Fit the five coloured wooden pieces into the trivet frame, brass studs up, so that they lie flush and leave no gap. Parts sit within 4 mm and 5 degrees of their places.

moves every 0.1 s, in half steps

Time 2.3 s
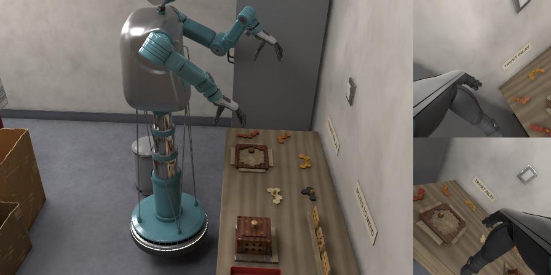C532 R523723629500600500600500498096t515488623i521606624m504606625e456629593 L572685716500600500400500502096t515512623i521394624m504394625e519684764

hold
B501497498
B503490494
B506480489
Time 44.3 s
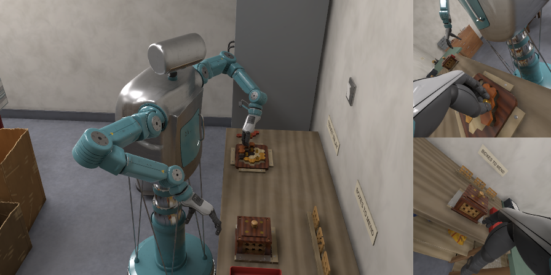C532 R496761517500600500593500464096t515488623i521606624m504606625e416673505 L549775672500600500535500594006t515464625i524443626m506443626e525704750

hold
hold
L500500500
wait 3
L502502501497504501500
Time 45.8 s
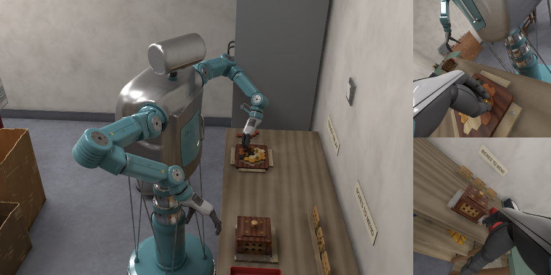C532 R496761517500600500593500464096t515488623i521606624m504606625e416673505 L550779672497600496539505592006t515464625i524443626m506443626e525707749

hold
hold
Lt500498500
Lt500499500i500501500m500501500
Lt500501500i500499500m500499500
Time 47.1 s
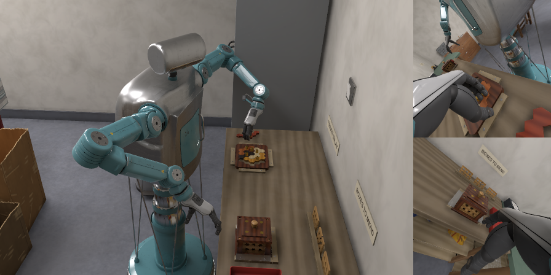C532 R496761517500600500593500464096t515488623i521606624m504606625e416673505 L553772687499600498542503591030t515476625i524431626m506431626e521694752

L518504581503504499500
L515508567503504499500
L511512550503504497500
L507516529
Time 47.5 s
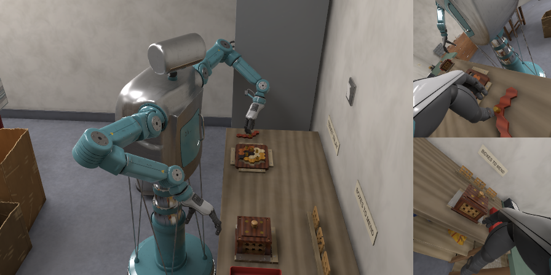C532 R496761517500600500593500464096t515488623i521606624m504606625e416673505 L556774702500600499544501590031t515476625i524430626m506430625e519689753

L502516512
L499512502
hold
hold
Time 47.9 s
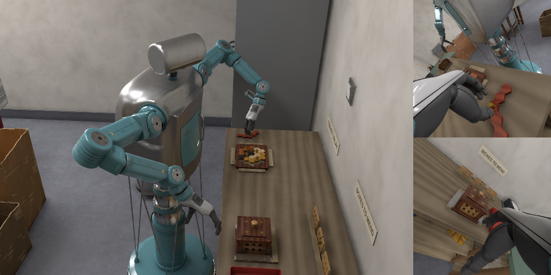C532 R496761517500600500593500464096t515488623i521606624m504606625e416673505 L557776703500600500544500590031t515476625i524430626m506430625e519690753

L502500501
hold
L500500500
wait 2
L500496500t500501499i500499499m500499500
L500492500t500505499i500495499m500495500
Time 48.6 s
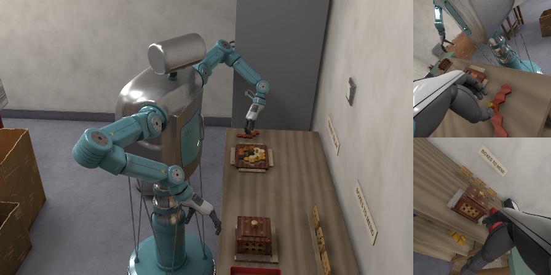C532 R496761517500600500593500464096t515488623i521606624m504606625e416673505 L557776703500600500544500590032t515477624i524430625m506430625e519690753

L500496500t500505500i500495500m500495500
L500504500
L500506500
L500504500
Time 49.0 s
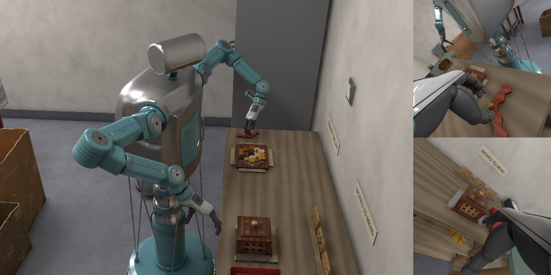C532 R496761517500600500593500464096t515488623i521606624m504606625e416673505 L557776703500600500544500590041t515481625i524425625m506425625e519690753

hold
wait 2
Lt500493500i500505500m500505500
hold
L499500502t500493500i500506500m500505500
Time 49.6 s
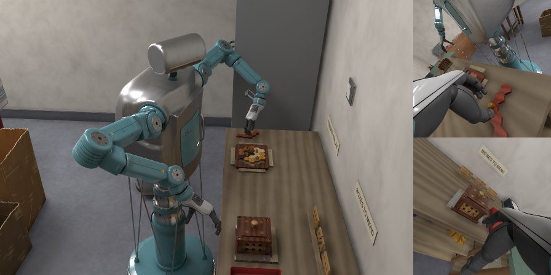C532 R496761517500600500593500464096t515488623i521606624m504606625e416673505 L557776703500600500544500590033t515477625i524429626m506429625e519690753

L499502502t500495500i500506500m500505500
L499514502t500495500i500506500m500505500
L500524500t500495500i500506500m500505500
L500524500t500495500i500506500m500505500
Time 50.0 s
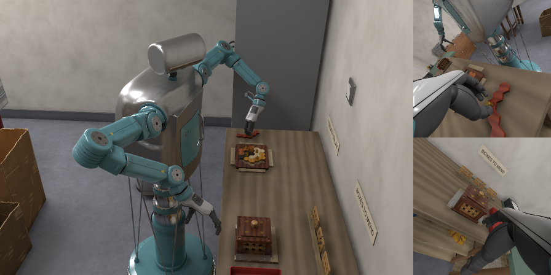C532 R496761517500600500593500464096t515488623i521606624m504606625e416673505 L556779704500600500544500590020t515470625i524436626m506435625e520692753

L500518500t500495500i500506500m500505500
L500510500t500495500i500506500m500505500
Lt500495500i500506500m500505500
Lt500495500i500506500m500505500
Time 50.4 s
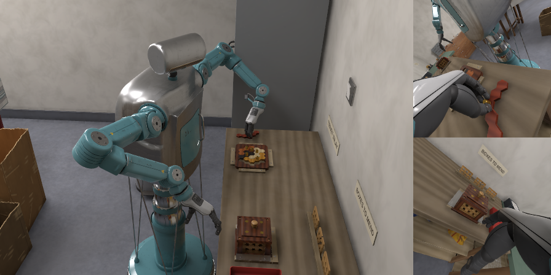C532 R496761517500600500593500464096t515488623i521606624m504606625e416673505 L557781704500600500544500590009t515465625i524443626m506441625e520693753

Lt500499500m500505500
Lt500497499i499503499m500501500
Lt500495498m500500499
Lm500500499
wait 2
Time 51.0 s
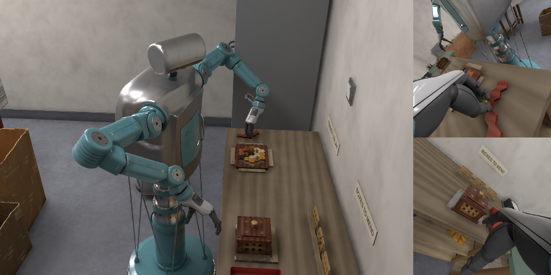C532 R496761517500600500593500464096t515488623i521606624m504606625e416673505 L556781704500600500544500590006t515464625i524445626m506442625e520693753

L500498500
L500486500
L500472496502500501500
L499456476502504501500
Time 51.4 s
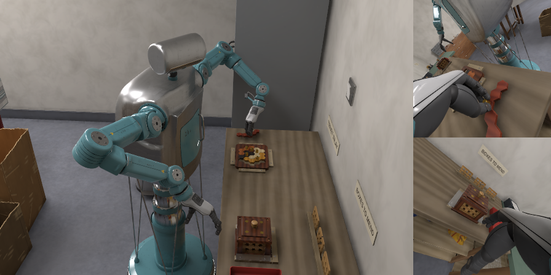C532 R496761517500600500593500464096t515488623i521606624m504606625e416673505 L556778703500600500544500590006t515464625i524445626m506442625e520691753

L498448449500508500500
L497456425500514500500
L495470409500516500500
L494482402500518500500
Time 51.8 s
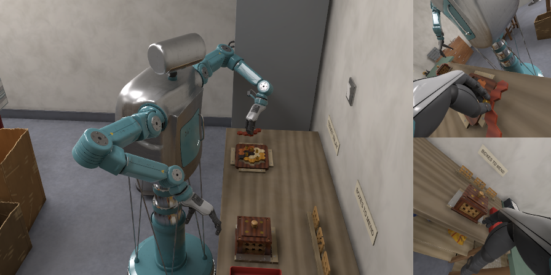C532 R496761517500600500593500464096t515488623i521606624m504606625e416673505 L556769689500600501552499585006t515464625i524445626m506442625e523697751

L495488398499518502500e546578463
L495492398497518501500
L495496398498518499500
L493502397500518500500
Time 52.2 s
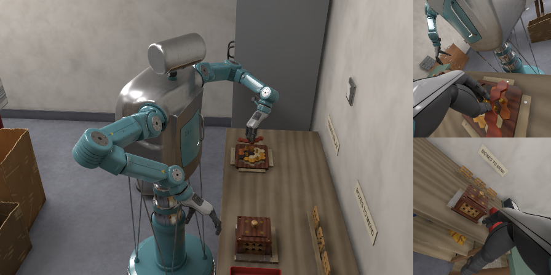C532 R496761517500600500593500464096t515488623i521606624m504606625e416673505 L554768667500600500564500577006t515464625i524445626m506442625e533714741

L495504398500516500500
L495510404500516500500
L494514413498516499500
L496524433498512499500
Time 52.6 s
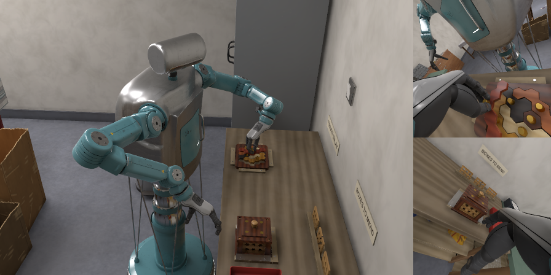C532 R496761517500600500593500464096t515488623i521606624m504606625e416673505 L553770646500600500573500569006t515464625i524445626m506442625e544726723

L497530455500508500500
L499528478
L499522493
L500514500
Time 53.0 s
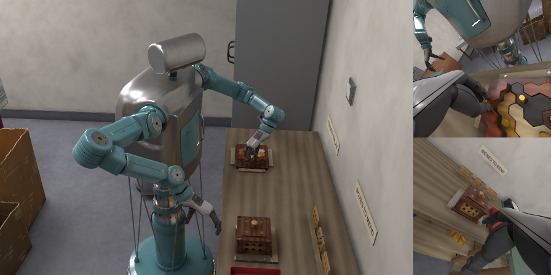C532 R496761517500600500593500464096t515488623i521606624m504606625e416673505 L553775640500600501575500566006t515464625i524445626m506442625e545730717

L500506500
hold
hold
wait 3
L501502503499500502500
